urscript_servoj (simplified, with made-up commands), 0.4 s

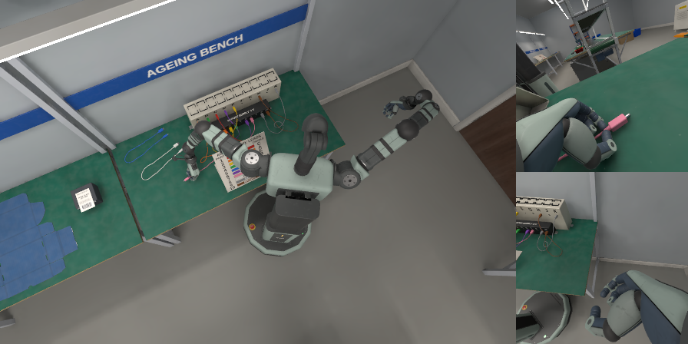R joints 137 38 -28 61 -63 -72 21, 446 -425 1153, -57 43 -71, 82 18 -55, 10, tips 15 24 91, 14 56 92, 5 36 62, -8 34 55. L joints 82 57 0 70 33 -45 157, 96 579 797, -31 31 -90, 72 70 -1, 0, tips 16 -29 90, 16 -42 91, 5 -37 60, -8 -34 53. Torso joints 826. Base. Camera -358 164 2523, 30 1 -95, 12 -99 2
right: servoj([2.3947, 0.6649, -0.4837, 1.0682, -1.0952, -1.2644, 0.3635])
right: rq_move(224)
right: set_thumb([0.015, 0.024, 0.091])
right: set_index([0.014, 0.056, 0.092])
right: set_middle([0.005, 0.036, 0.062])
right: set_ring([-0.008, 0.034, 0.055])
left: servoj([1.4334, 0.9923, 0.0018, 1.2251, 0.5749, -0.7788, 2.7388])
left: rq_move(255)
left: set_thumb([0.016, -0.029, 0.090])
left: set_index([0.016, -0.042, 0.091])
left: set_middle([0.005, -0.037, 0.060])
left: set_ring([-0.008, -0.034, 0.053])
set_torso([0.826])
set_base([0.000, 0.000, 0.0000])

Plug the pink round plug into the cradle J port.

right: servoj([2.3954, 0.6645, -0.4849, 1.0692, -1.0958, -1.2638, 0.3636])
right: rq_move(225)
right: set_index([0.014, 0.055, 0.092])
left: servoj([1.4470, 0.9938, -0.0049, 1.2357, 0.5808, -0.7763, 2.7357])
left: set_thumb([0.016, -0.039, 0.085])
left: set_index([0.018, -0.034, 0.086])
left: set_middle([0.005, -0.037, 0.056])
left: set_ring([-0.008, -0.034, 0.049])
set_base([0.000, 0.000, 0.0003])
